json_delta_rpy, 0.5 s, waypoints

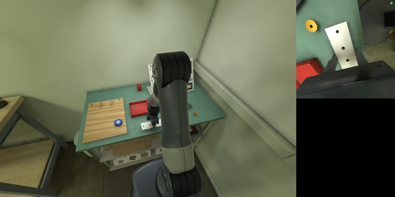R 419 -19 839, -1 0 -100, -100 4 1, 55. Base. Head -16 46. Camera 19 131 1543, 67 -19 -72, -28 -96 0

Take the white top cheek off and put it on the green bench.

{"arm": {"position": {"x": 0.0, "y": -0.1, "z": -5.3}, "rotation": {"roll": 0.0, "pitch": -0.1, "yaw": 0.0}, "grip": 0.64}, "head": {"pan": -0.2, "tilt": -0.1}}
